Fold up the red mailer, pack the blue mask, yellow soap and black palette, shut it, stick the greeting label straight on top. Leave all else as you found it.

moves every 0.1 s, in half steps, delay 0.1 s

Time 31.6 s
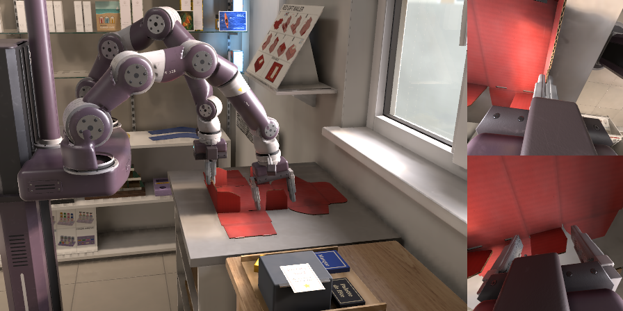C518 R527644578516599503597484519094e473537558 L480636600501600500402501481002e446518610

R497500500
hold
R494500499
R488500497
R483502495
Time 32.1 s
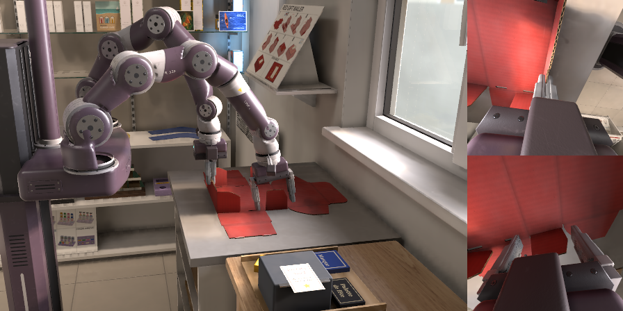C518 R526645578516599503597484519094e473537558 L480636600501600500402501481002e446518610

R482504494
R486502496
R490502498
R490496498500500503500
R486488498499500506500 L497506500
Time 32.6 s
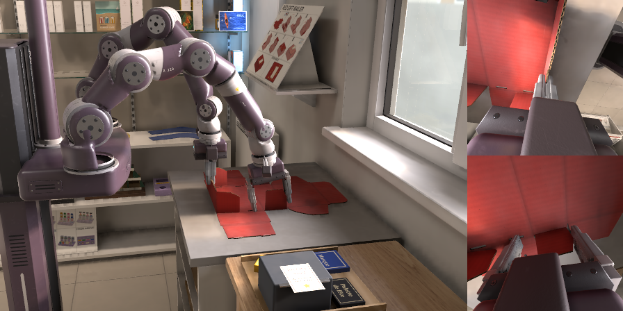C518 R524645577516599503597484519094e472535557 L480636600500600500402500482002e446518609

R482478497498500507500
R479468496499500508500
R471464495498500510500
R465464495498500510500
R458468493499500511500
